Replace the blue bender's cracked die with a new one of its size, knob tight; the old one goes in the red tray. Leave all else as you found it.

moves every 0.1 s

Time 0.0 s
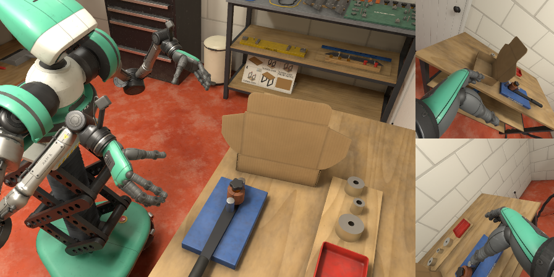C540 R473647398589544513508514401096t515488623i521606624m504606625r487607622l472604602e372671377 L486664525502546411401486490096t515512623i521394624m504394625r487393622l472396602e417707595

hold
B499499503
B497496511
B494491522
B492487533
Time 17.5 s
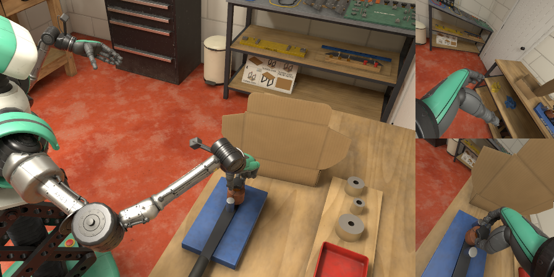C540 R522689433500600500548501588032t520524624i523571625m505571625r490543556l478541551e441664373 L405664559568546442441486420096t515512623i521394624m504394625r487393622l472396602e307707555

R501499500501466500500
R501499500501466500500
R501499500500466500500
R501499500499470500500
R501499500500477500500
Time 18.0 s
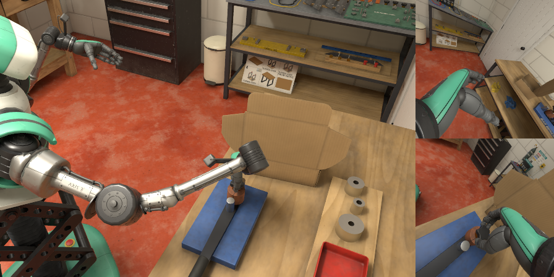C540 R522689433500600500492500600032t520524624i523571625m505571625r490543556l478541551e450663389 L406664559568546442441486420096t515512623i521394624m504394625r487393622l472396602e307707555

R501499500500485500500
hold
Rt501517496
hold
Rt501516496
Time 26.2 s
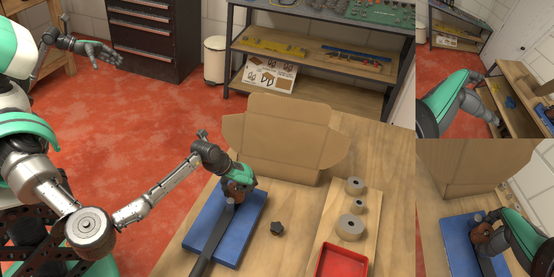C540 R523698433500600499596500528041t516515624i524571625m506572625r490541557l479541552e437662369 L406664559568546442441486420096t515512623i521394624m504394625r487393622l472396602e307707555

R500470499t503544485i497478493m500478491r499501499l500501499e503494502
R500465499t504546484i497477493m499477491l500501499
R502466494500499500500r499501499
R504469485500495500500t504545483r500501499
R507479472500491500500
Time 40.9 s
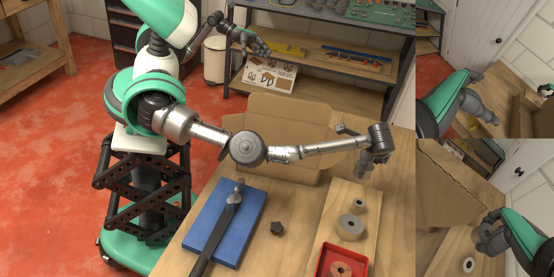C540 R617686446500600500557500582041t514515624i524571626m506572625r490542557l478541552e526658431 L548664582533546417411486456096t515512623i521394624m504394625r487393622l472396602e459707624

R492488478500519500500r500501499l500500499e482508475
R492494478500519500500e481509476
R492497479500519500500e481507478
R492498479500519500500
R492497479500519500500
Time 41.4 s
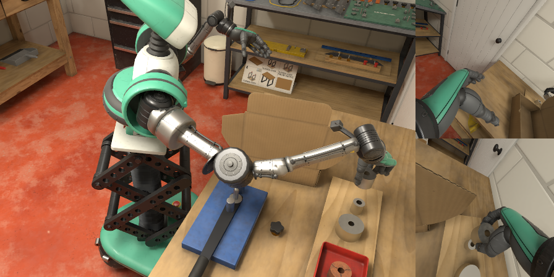C540 R613683433500600500582500557041t514515624i524571626m506572625r490542556l478541551e516662418 L548664582533546417411486456096t515512623i521394624m504394625r487393622l472396602e459707624

R490498481500518500500
R488498483500518500500
R487498485500519500500
R485498486500519500500
R484498488500519500500
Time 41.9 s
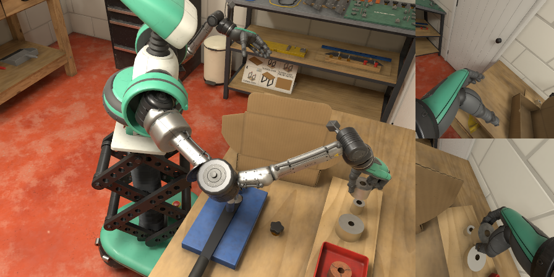C540 R607684424500600500597500525041t514515624i524571626m506572625r490542556l478541551e506664409 L548664582533546417411486456096t515512623i521394624m504394625r487393622l472396602e459707624

R482498490500519500500
R482498491500518500500
R482498492500518500500
R484498493500516500500
R486498494500514500500
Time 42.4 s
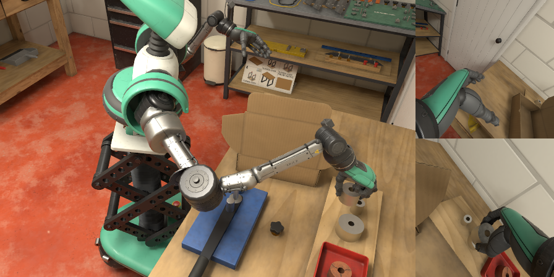C540 R598684419501600500600499492041t514515624i524571626m506572625r490542556l478541551e496662402 L548664582533546417411486456096t515512623i521394624m504394625r487393622l472396602e459707624

R489498495500510501500
R493498497500507501500
R496497499
Rt506546483
hold
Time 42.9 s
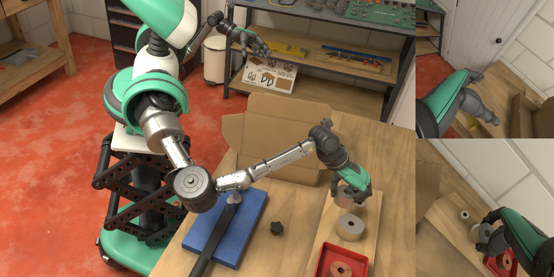C540 R595684417500600500598500481041t514515624i524571626m506572625r490542556l478541551e493662401 L548664582533546417411486456096t515512623i521394624m504394625r487393622l472396602e459707624

hold
hold
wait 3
B498499501
B493498504
B484496509
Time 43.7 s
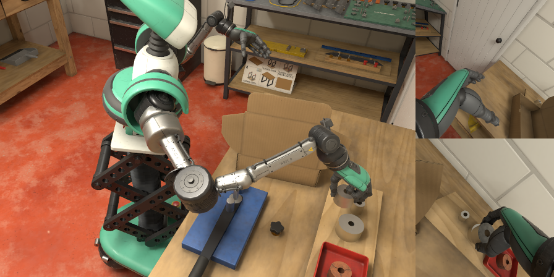C540 R595684418499600500598501482041t515515625i524571626m506572625r490542556l478541551e493662400 L547664582534546418411485456096t515512623i521394624m504394625r487393622l472396602e457707623

B475493514
B467490519
B461488524
B454486527
B448484531
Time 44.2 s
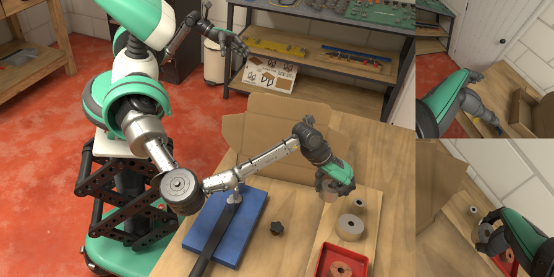C540 R584684423500600500599500489041t515515625i524571626m506572625r490542556l478541551e484662398 L524664583540546420415486449096t515512623i521394624m504394625r487393622l472396602e431707617

B443482534
B439480536
B436479538
B434479540
B433479540
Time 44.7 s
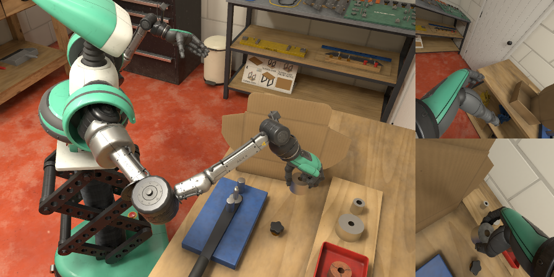C540 R564684429500600500600500503041t515515625i524571626m506572625r490542556l478541551e468662391 L482664579550546427423486438096t515512623i521394624m504394625r487393622l472396602e386707601

R499497500 B432478540
B433478540
B435479539
B438481536
B442482534
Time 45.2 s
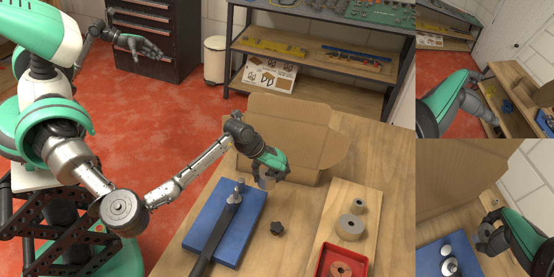C540 R542684433500600500598500517041t515515625i524571626m506572625r490542556l478541551e452662381 L439664569561546435433486428096t515512623i521394624m504394625r487393622l472396602e341707577

B447483532
B453485528
B459488524
B466490520
B474492516
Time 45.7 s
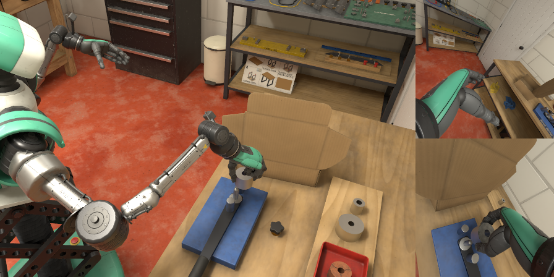C540 R526684433500600500596500527041t515515625i524571626m506572625r490542556l478541551e443662373 L410664559567546441440486421096t515512623i521394624m504394625r487393622l472396602e312707557

B483495510
Rt504545483i498477492m499477490 B491498505
hold
hold
hold
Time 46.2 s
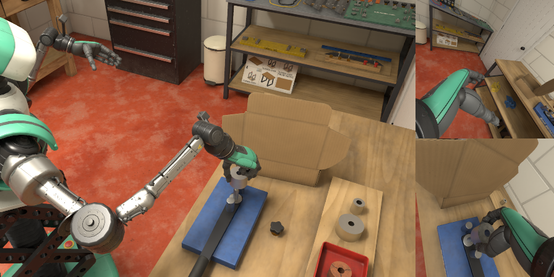C540 R524684434500600500596500529040t514515624i525570626m506572625r490542556l478541551e441662371 L405664557568546442442486420096t515512623i521394624m504394625r487393622l472396602e307707553

hold
hold
hold
hold
hold
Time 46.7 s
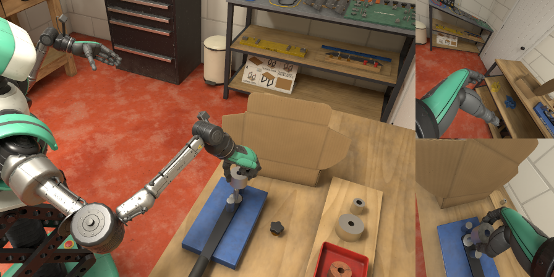C540 R524684434500600500596500529040t514515624i526570625m506572625r490542556l478541551e441662371 L405664557568546442442486420096t515512623i521394624m504394625r487393622l472396602e307707553

R499499500
R498500500
R497502499
R497503499
R497503500t506545483
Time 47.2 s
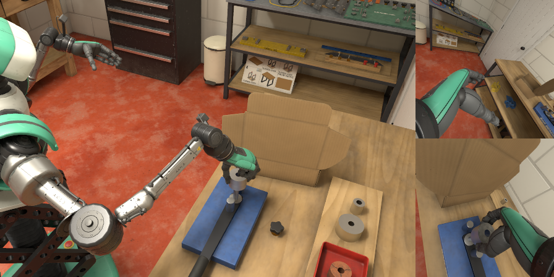C540 R523686433500600500596500529040t514515624i526570625m506572625r490542556l478541551e440662370 L405664557568546442442486420096t515512623i521394624m504394625r487393622l472396602e307707553

R498502500
R499502500
R499503500
R499504500
R499503500
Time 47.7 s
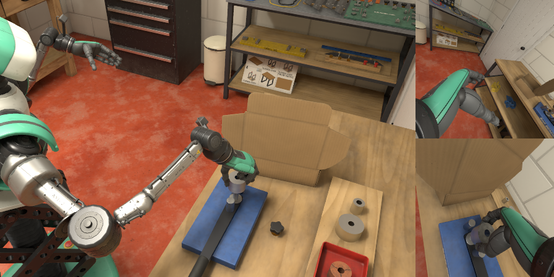C540 R523689434500600500596500529040t515515624i526570626m506572625r490542556l478541551e440662370 L405664557568546442442486420096t515512623i521394624m504394625r487393622l472396602e307707553

R499503500
R499503500
R499503500
R499502500
R499503500
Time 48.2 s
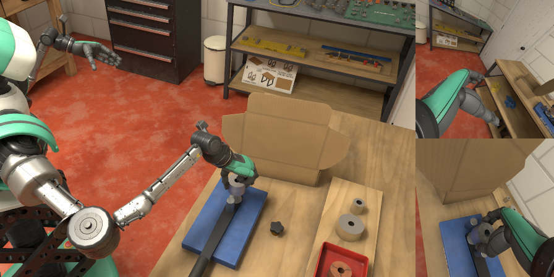C540 R523692434500600500596500529040t515515624i526570626m506572625r490542556l478541551e439663369 L405664557568546442442486420096t515512623i521394624m504394625r487393622l472396602e307707553

R499503500
R499502500
hold
hold
hold
R499503500
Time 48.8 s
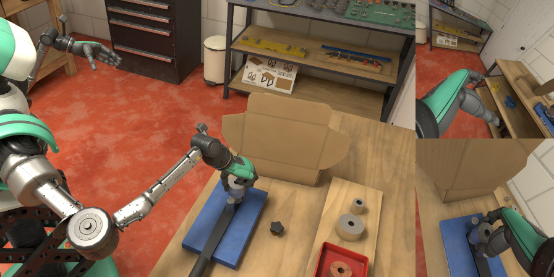C540 R523694433500600500596500529040t515515624i526570625m506572625r490542556l478541551e439663369 L405664557568546442442486420096t515512623i521394624m504394625r487393622l472396602e307707553

R499508500
R499512500t507545483i495477492
R499513500t505535491i496482495m499482493
R499510500t501513498i499494498m500494498
R499506500t498500500i502500500m501501500
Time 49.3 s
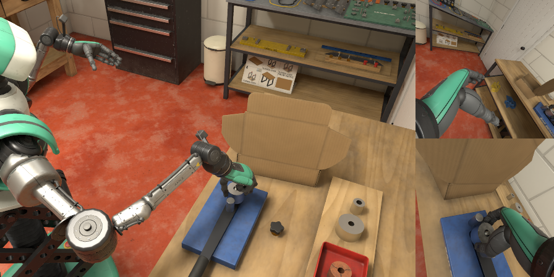C540 R523701433500600500596500529042t516515625i524571626m506572625r490542556l478541551e438664368 L405664557568546442442486420096t515512623i521394624m504394625r487393622l472396602e307707553

Rt499499500i501501500m501502500
R499500500t499499500i501501500m500502500
Rt500499500i500502500m500502500
Rt500497500i500506500m500505500r500499501l500499501
R500500500t500494500i499513500m500510500r500497503l501498503
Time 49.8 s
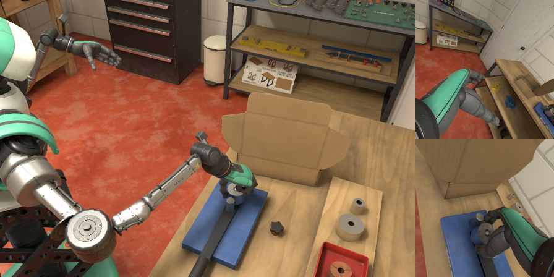C540 R522701433500600500596500529048t515512625i526574626m506576626r490542556l478541551e438664368 L405664557568546442442486420096t515512623i521394624m504394625r487393622l472396602e307707553

Ri498512500m500509500r500498506l501498505
Rt500497500i498507500
Rt500500499r500500503
R500493500t500501500r500500502l500500502
R500482500r500500502
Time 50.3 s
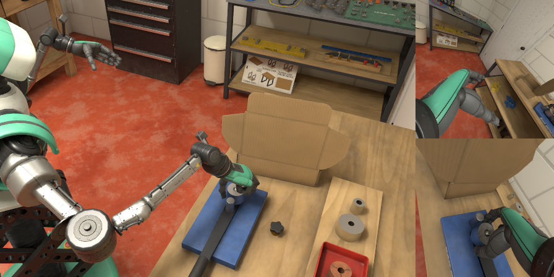C540 R523700433500600500596500529063t515508624i524586626m506585626r490540562l479539556e438664368 L405664557568546442442486420096t515512623i521394624m504394625r487393622l472396602e307707553

R504472496500498498500t500504501i500497500m500497500r500500504l500500503
R512467488499496495500t500510500m500496499r500500502
R522472477499493491500t500502500i500500499m500498500r500500502
R531487467498489487500t500503500i500498500m500497500
R536502463499489486500t500497500i500499500m500501500
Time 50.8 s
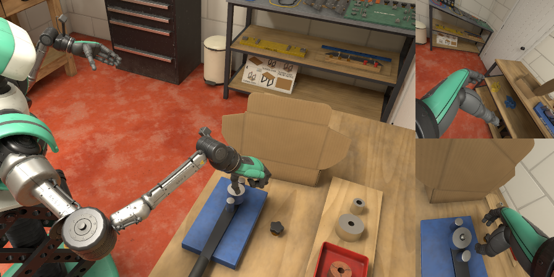C540 R532687425512599499591489539055t515513625i524584625m506582625r490540566l478539559e437661367 L405664557568546442442486420096t515512623i521394624m504394625r487393622l472396602e307707553

R535512464499492490500
R529515471499495494500m500501500
R521515481
R512510489
hold
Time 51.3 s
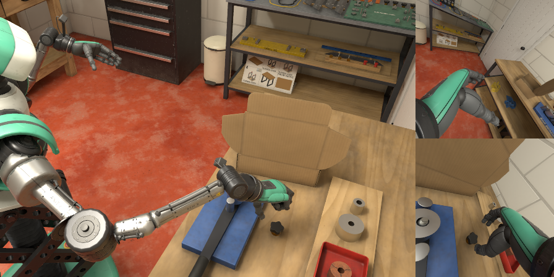C540 R546694412522598500586481547056t515511625i524582626m506582625r490540566l478539559e438663368 L405664557568546442442486420096t515512623i521394624m504394625r487393622l472396602e307707553

R500500499
hold
hold
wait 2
R501500500
hold
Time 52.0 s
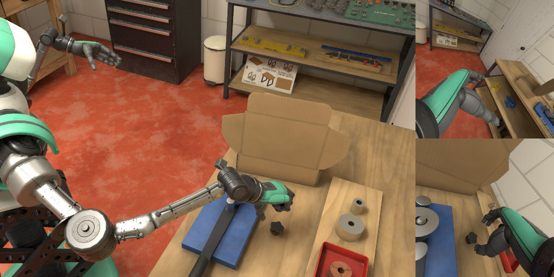C540 R546694411522597499586480547056t515511625i524582626m506582625r490540566l478539559e438664368 L405664557568546442442486420096t515512623i521394624m504394625r487393622l472396602e307707553

hold
hold
R502505499500500503500t500502500i500499500m500499500
R506511498501500507500t500507500i500497500m500496500r500500499l501500499
R510517498501500511500t500502500i500499500m500499500r500501500l501500500
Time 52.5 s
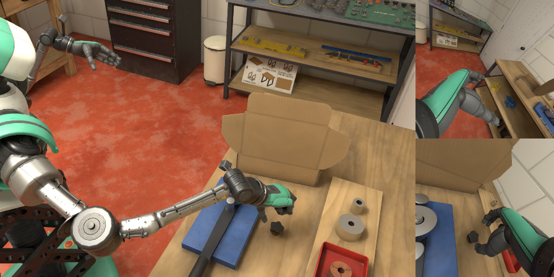C540 R548697411516599500587486546050t515515625i524581626m506580625r490540566l479539559e440665371 L405664557568546442442486420096t515512623i521394624m504394625r487393622l472396602e307707553

R512521498500500513500i500498500m500499500r500500501
R510524498500500511500r500500501l500500501
R506524499500500508500t500502500i500497500m500497500
R503521499t500509500i500492500m500491500
R501517499t500508500i500491500m500491500
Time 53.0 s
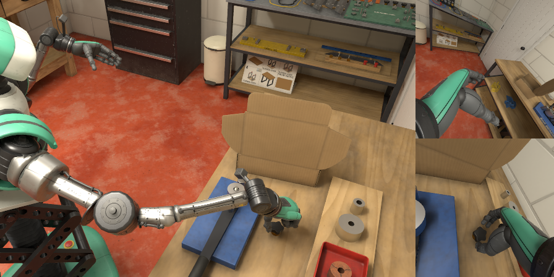C540 R551710410500600500588500547041t515519625i524575626m506575625r490540566l479539560e448667386 L405664557568546442442486420096t515512623i521394624m504394625r487393622l472396602e307707553

R500510499t500505499i500497499m500498499r500500499l500500499
R500503500500500500500t501511498i500494499m500495499r500500497l500500498
Rt501517496i499492498m500493498l501500497
Ri499491498r500500497
Rt501516496i499490498m500493498r500500497l501501497
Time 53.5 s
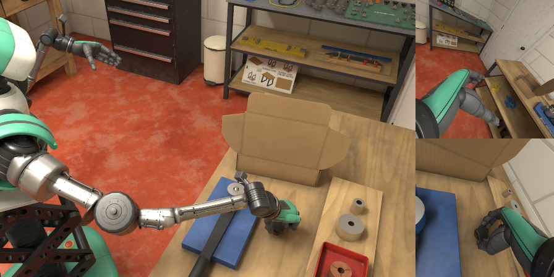C540 R551711410500600500588500547032t515524624i524572625m506571625r490540563l479539557e448668386 L405664557568546442442486420096t515512623i521394624m504394625r487393622l472396602e307707553

Rr500500497
R499498500r500500497l500500498
R499489500r500500497l500500498
R500477500
R501464499t502515496r500501497l500501498e503484499
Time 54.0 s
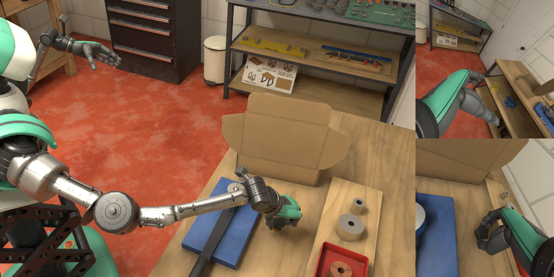C540 R551705410500600500588500547032t514524624i524572625m507571625r491540559l479540553e448667386 L405664557568546442442486420096t515512623i521394624m504394625r487393622l472396602e307707553

R499456500500499500500
R494453504500494500500
R488457510500486500500r499501499l500501499
R483469514500478500500
R479483517500473501500
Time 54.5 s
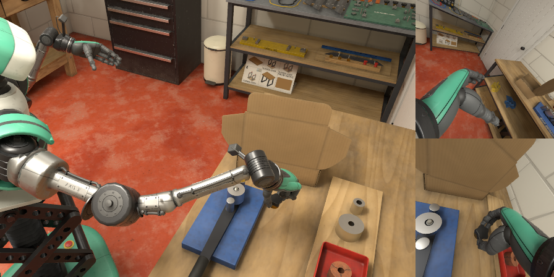C540 R545685415501600500575499567032t515524624i524572625m507571625r490541557l478541551e449659385 L405664557568546442442486420096t515512623i521394624m504394625r487393622l472396602e307707553

R477493518500471501500t502515497r500501499
R477498519500471501500
R477501519500471501500
R476501519500471501500
R476501519500471500500
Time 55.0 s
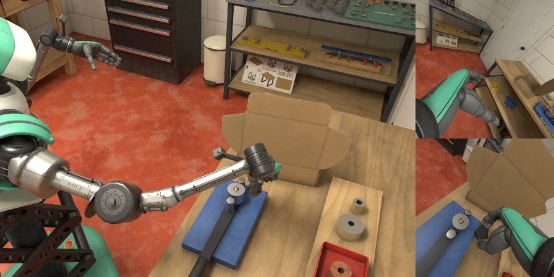C540 R533684424500600500530500595032t515524624i524571625m507570625r490542556l478542551e450659388 L405664557568546442442486420096t515512623i521394624m504394625r487393622l472396602e307707553

R477501519501470501500
R478501518501472501500
R480501517500475501500
R484500513500480501500
R489500509500486501500
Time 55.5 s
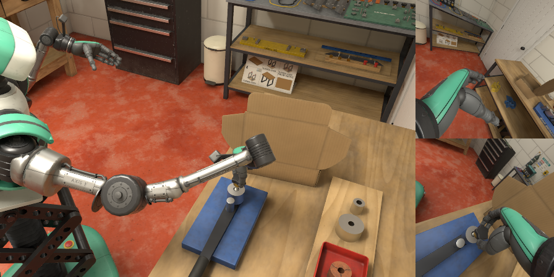C540 R523684432500600500485500599032t515524624i524572625m507570625r490542556l478542551e452659393 L405664557568546442442486420096t515512623i521394624m504394625r487393622l472396602e307707553

R494500504500493500500
hold
hold
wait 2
R500501500
R500503500
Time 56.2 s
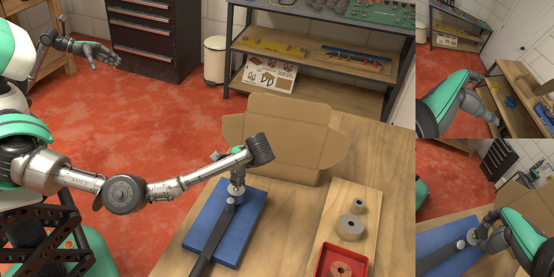C540 R522684433500600500482500598032t515524624i524572625m507570625r490542556l478542551e453660394 L405664557568546442442486420096t515512623i521394624m504394625r487393622l472396602e307707553

R501505499
R501504499
R501504499
R500504500
R500504500
